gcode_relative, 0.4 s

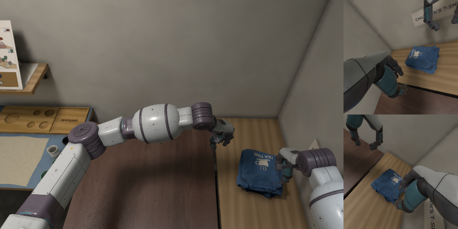R 805 -352 280, -12 -5 -99, 92 36 -13, 35, tips 22 30 153, 30 86 154, 6 86 154. L 839 -80 259, -8 4 -100, -87 48 8, 35, tips 21 -30 153, 30 -85 154, 6 -86 154. Base. Camera 167 -221 1218, 57 32 -75, 47 -88 -2

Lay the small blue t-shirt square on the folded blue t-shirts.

T1 G91 G1 X-1.4 Y3.8 Z0.0 A0.0 B0.0 C0.0 S43.9
T1 M100 (thumb) 0.0 -6.1 0.0
T1 M100 (index) 0.0 6.1 0.0
T1 M100 (middle) 0.0 6.1 0.0
T2 G91 G1 X-1.1 Y3.4 Z0.6 A0.0 B0.0 C0.0 S41.8
T2 M100 (thumb) -0.2 5.5 0.0
T2 M100 (index) 0.0 -5.5 0.0
T2 M100 (middle) 0.0 -5.5 0.0
